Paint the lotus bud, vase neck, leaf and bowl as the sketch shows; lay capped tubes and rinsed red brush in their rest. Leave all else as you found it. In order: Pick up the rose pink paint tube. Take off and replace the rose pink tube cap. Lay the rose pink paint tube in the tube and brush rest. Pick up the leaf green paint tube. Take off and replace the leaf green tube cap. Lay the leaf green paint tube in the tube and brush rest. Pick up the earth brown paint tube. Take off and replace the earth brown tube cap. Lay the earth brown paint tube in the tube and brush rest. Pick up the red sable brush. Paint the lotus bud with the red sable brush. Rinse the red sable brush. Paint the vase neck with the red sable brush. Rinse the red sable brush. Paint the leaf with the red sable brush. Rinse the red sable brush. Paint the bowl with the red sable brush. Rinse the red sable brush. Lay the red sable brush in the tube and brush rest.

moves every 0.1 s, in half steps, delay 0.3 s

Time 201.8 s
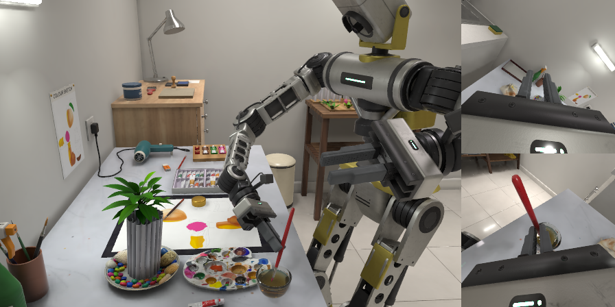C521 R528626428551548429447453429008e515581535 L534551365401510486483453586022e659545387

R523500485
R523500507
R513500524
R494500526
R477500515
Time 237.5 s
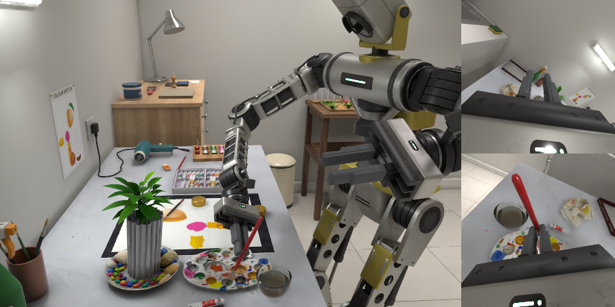C521 R508629427509549413419453465008e511578542 L534551365402510486483453586022e659545387

R501476498
R500460503500498503500
R492466522504490511500
R485480545506478521500
R472482573509462539500
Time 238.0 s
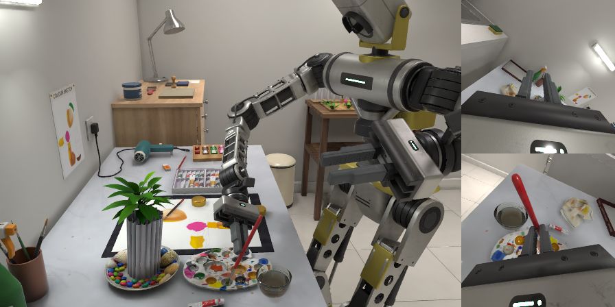C521 R507626427509548413419453465008e508573542 L534551365402510486483453586022e659545387

R463484597511452556500
R455484603511448564500
R453488602512448570500
R450490597512450573500
R448494592514452574500
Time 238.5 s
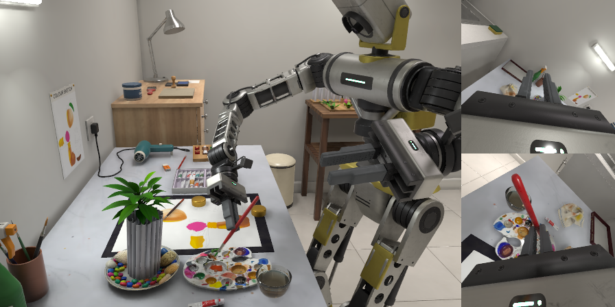C521 R500620446516560421455433441008e505567559 L534551365401510486483453586022e659545387

R448494587514454574500
R449494582516454574500
R449498580522456573500
R448498574525458573500
R446498570530460573500
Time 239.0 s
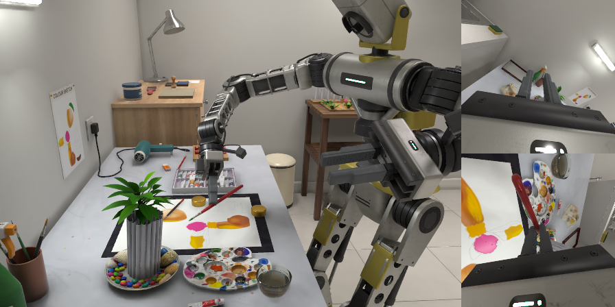C521 R486617471501576435535439429008e506557576 L534551365401510486483453586022e659545387

R446500567536462569500
R447502566543464567500e504478517
R447502563550466565500e500482506
R447502560556470560500e495488493
R448502558563474556500e492492485
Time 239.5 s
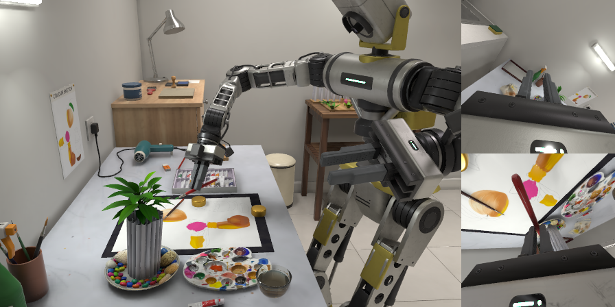C521 R472617492468582453584502446008e508550584 L534551365401510486483453586022e659545387

R451504555569478548500e485490469
R453504552576482540500
R456506549581488531500
R457508548583492523500
R461510543586498512500
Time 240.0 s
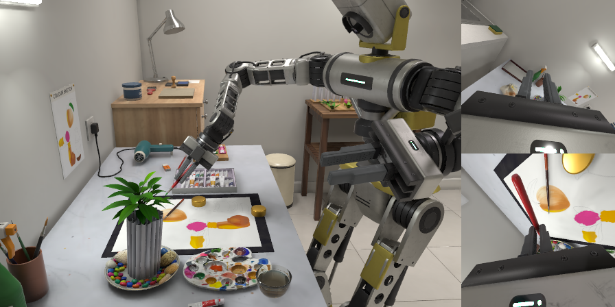C521 R458618508434574487575565492008e505547578 L534551365402510486483453586022e659545387

R467510540586504504500
R476512529571508497500
R485514518550510493500
R494510510527506496500
hold
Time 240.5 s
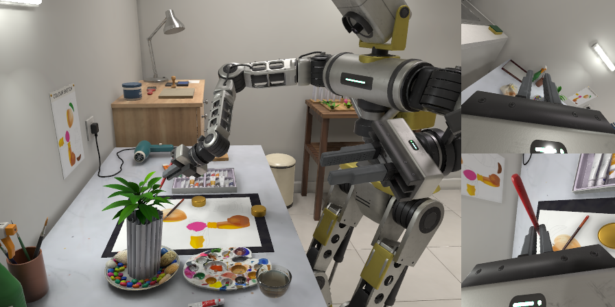C521 R447620520424554537565558548008e501550555 L534551365402510486483453586022e659545387

hold
hold
hold
hold
R495520488
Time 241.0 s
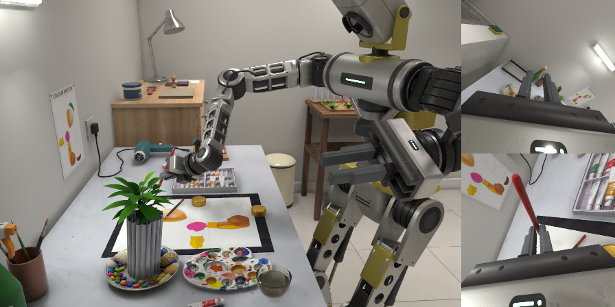C521 R445622522427548549568548555008e501552550 L534551365402510486483453586022e659545387

R491538479
R496540483
R498530493
R500516500
hold
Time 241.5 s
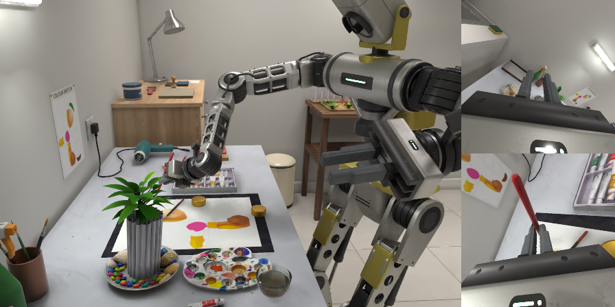C521 R444627519427548549569548555008e502556545 L534551365402510486483453586022e659545387

hold
hold
R498502499
R491502492
R485502490
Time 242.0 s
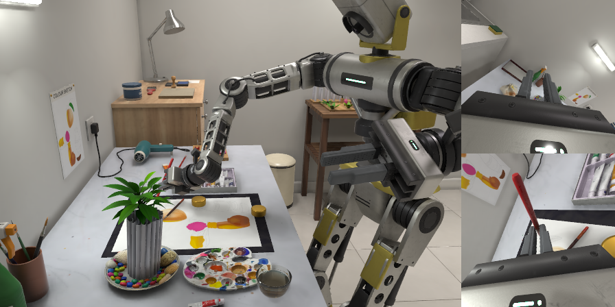C521 R444629519427547549568548555008e503558545 L534551365401510486483453586022e659545387

R496502499
R509502508
R526502519
R538500527
R542500528
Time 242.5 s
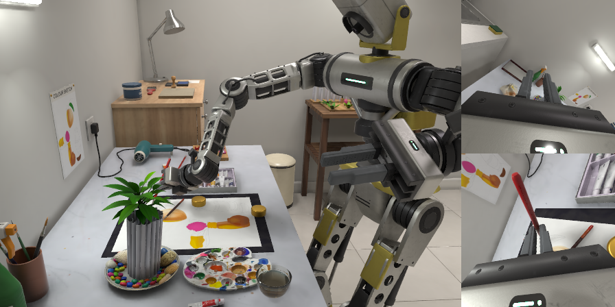C521 R443630518427548549568548555008e503558544 L534551365402510486483453586022e659545387

R539500525
R531500519
R519500511
R503500500
R486500491501500498500
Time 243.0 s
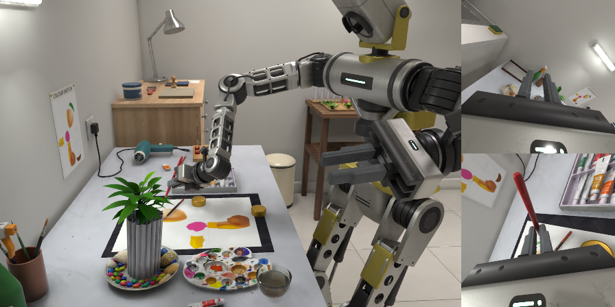C521 R453630525427548548568548555008e502556552 L534551365401510486483453586022e659545387

R473500480
R464500472
R458502470
R459502471
R471500476
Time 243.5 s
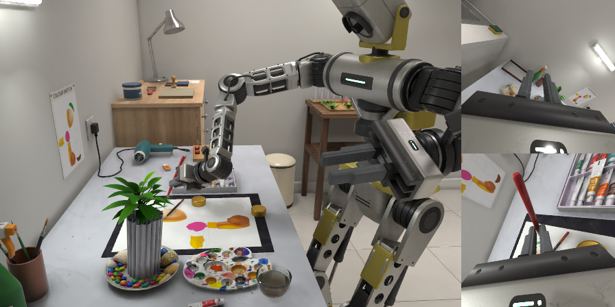C521 R450629523427548549569547555008e502556548 L534551365402510486483453586022e659545387

R481500482
R495500496
R512500507
R524500518
R530500523
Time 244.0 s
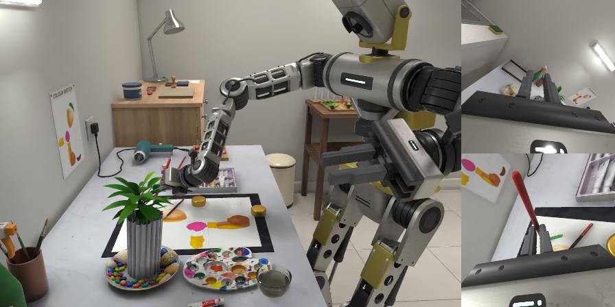C521 R442630516427548549569547555008e503558542 L534551365402510486483453586022e659545387

R535500527
R535500527e496488523
R526500522
R514500514
R502500501
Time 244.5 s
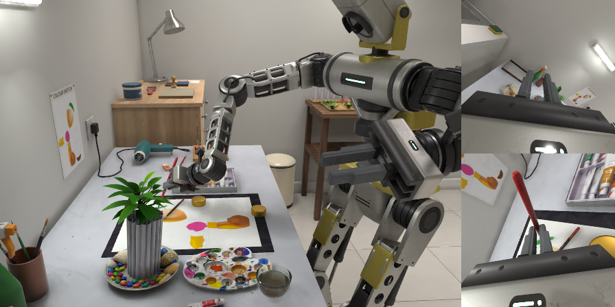C521 R451630523427548548568547556008e502556549 L534551365402510486483453586022e659545387

R489500491
R477502478
R472502471
R481500482
R495500493
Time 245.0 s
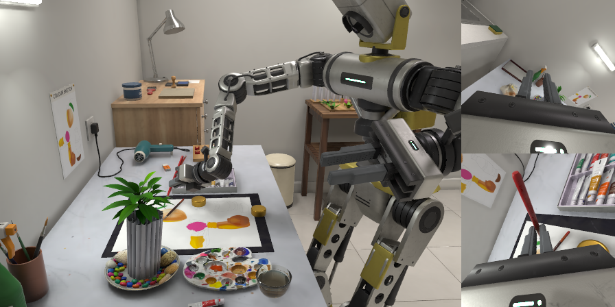C521 R451630523427548549569547555008e502556548 L534551365402510486483453586022e659545387

hold
hold
R485500487
R471500476
R472500477
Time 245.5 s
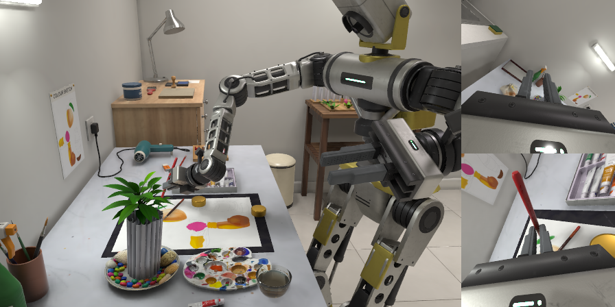C521 R448630519427548549569547555008e502556546 L534551365402510486483453586022e659545387

R483500486
R498500499
R512500507
R521500515
R526500522
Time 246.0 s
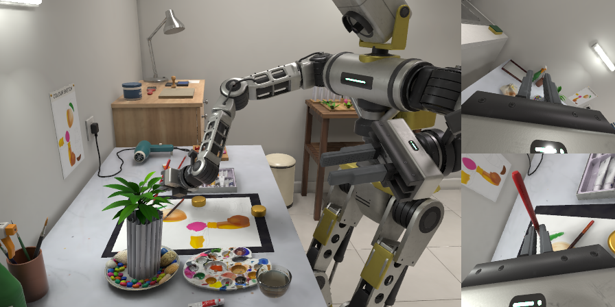C521 R442630515427548549569547555008e503558541 L534551365402510486483453586022e659545387

R522500521
R514500514
R503500500
R492500488
R482502477
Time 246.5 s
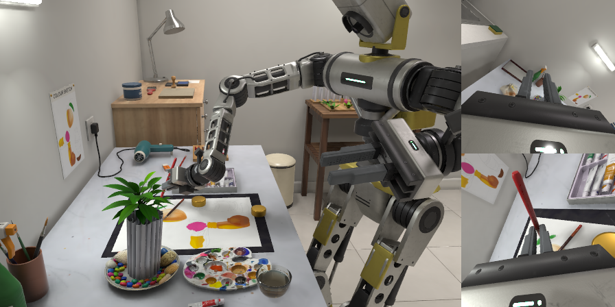C521 R448630520427548549568547555008e502556546 L534551365401510486483453586022e659545387

R478502474
R480500478
R484500484
R495500496
R508500506
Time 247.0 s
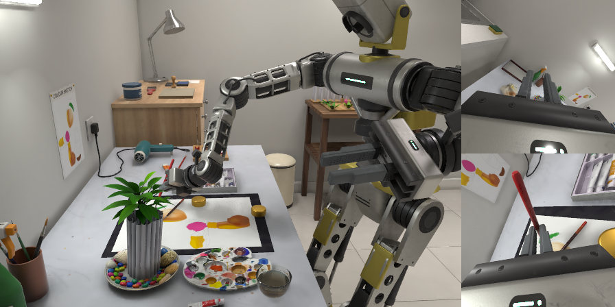C521 R444630515427548549569547555008e503558541 L534551365402510486483453586022e659545387

R512500510
R511500509
R504500501
R495500493
R492502488
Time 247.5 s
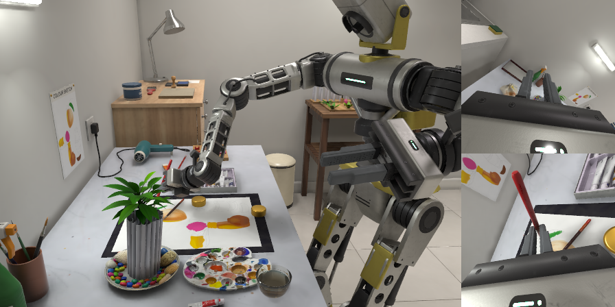C521 R445630515427548549568547555008e503558542 L534551365402510486483453586022e659545387

R493500489
R496500492
hold
R500496500
R500486500
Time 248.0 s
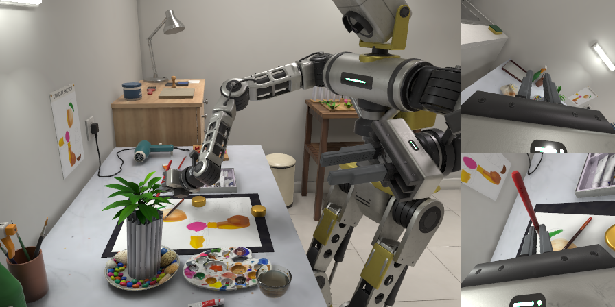C521 R444629513427548549569547555008e504558539 L534551365402510486483453586022e659545387

R499470502
R499460502
R500472500
R500490500
hold
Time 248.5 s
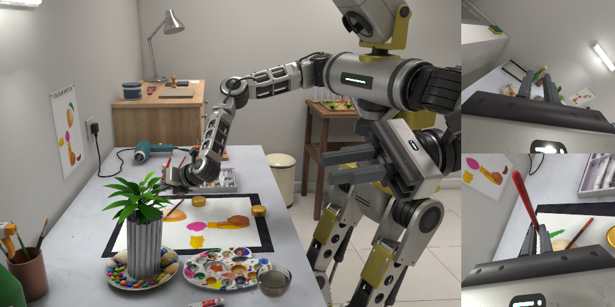C521 R444625513427549549569547555008e502554541 L534551365402510486483453586022e659545387

hold
R507484488500496497500
R517470470498490493500
R536470439495482488500
R552480410494474482500
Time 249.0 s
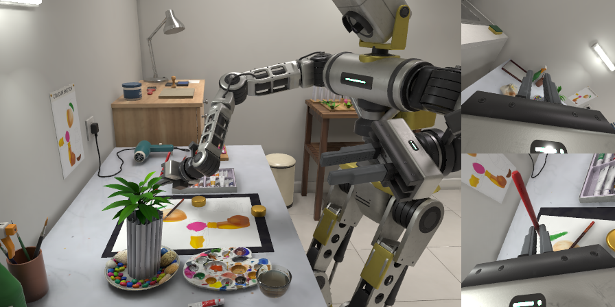C521 R444622513427549548569547556008e502552542 L534551365402510486483453586022e659545387

R560486394493468481500
R564494389491466479500
R566498388491466479500
R566500388491466482500
R567502386490464484500
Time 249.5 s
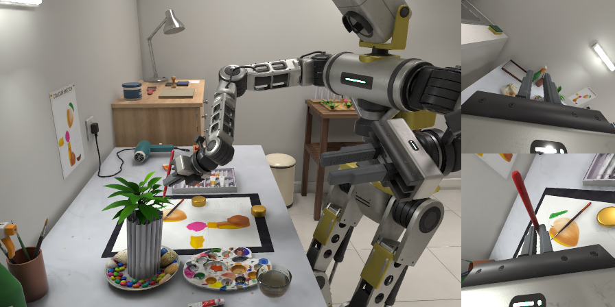C521 R457616491426561528561541568008e502546537 L534551365402510486483453586022e659545387

R567504386489464483500
R566504388487466484500
R567506389488466487500
R566510391488468490500
R559514398488470490500
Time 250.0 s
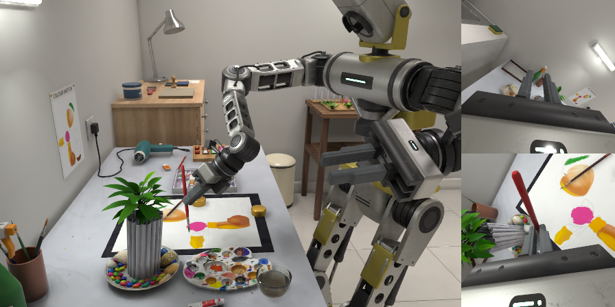C521 R477616457435576495540540583008e506547525 L534551365402510486483453586022e659545387

R543518424489478491500
R526522457493486496500
R511514481
hold
R500500500
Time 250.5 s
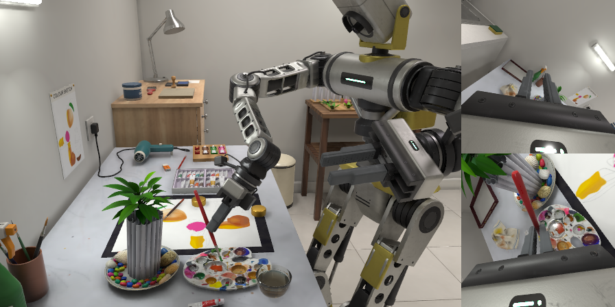C521 R490620434445579475524545586008e511552515 L534551365402510486483453586022e659545387

hold
R499504502
R499524502
R499546502
R500548503500498500500
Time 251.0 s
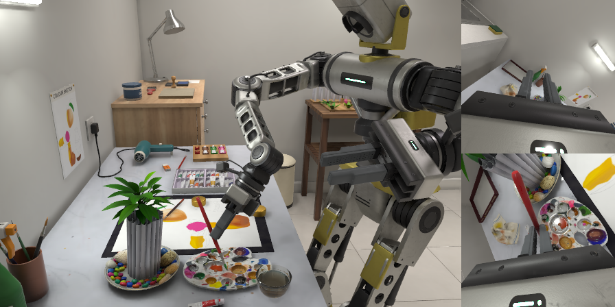C521 R491621433445579473523545586008e512552514 L534551365402510486483453586022e659545387

R500536500
R500520500
R498506499
hold
R503500500
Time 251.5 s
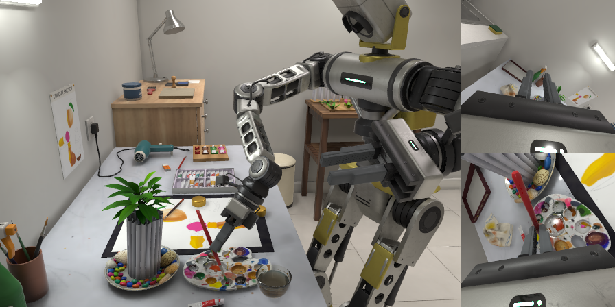C521 R491631433445579473522545586008e514558513 L534551365402510486483453586022e659545387

R504500501
R503500503
R497500503
hold
hold
